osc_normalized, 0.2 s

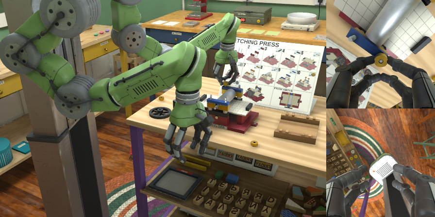R 342 -192 196, 0 0 -100, -65 -76 0, 48, tips 18 -32 146, 18 32 147, -18 32 146, -18 -32 147. L 389 491 137, -5 11 -99, -94 -34 1, 18, tips 18 17 146, 18 -17 146, -18 -5 141, -18 6 142. Base. Camera 479 -991 715, -22 87 -43, 97 22 -4

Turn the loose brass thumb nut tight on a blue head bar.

[0.000, 0.000, 0.000, 0.000, 0.000, 0.000, 0.24, 0.000, 0.000, 0.000, 0.000, 0.000, 0.000, 0.000, 0.000, 0.000, 0.000, 0.000, 0.000, 0.042, 0.004, 0.003, -0.004, 0.002, -0.682, 0.96, 0.000, 0.000, 0.000, 0.000, 0.000, 0.000, 0.000, 0.000, 0.000, 0.000, 0.000, 0.000, 0.000, 0.000, 0.000]
